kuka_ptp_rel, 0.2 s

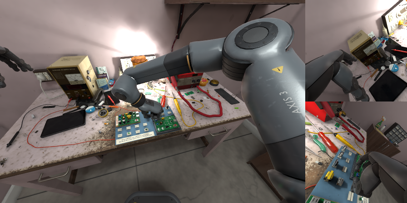R joints 116 27 -107 86 -73 99 -23, 457 -1 55, 0 0 -100, 7 -100 0, 6, tips 17 30 108, 25 62 109, 6 43 75, -13 40 66. L joints -16 93 49 109 87 -88 28, 468 500 283, -1 0 -100, -98 -21 1, 96, tips 17 13 122, 29 -106 123, 6 -107 125, -18 -107 121. Torso joints 465. Base. Head 0 43. Camera 133 0 465, 73 0 -68, 0 -100 0

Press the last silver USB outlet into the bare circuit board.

R: PTP_REL {A1 -1.37, A2 -4.31, A3 -0.15, A4 -6.37, A5 -0.29, A6 0.25, A7 -1.89}
R: GRIP(6.0)
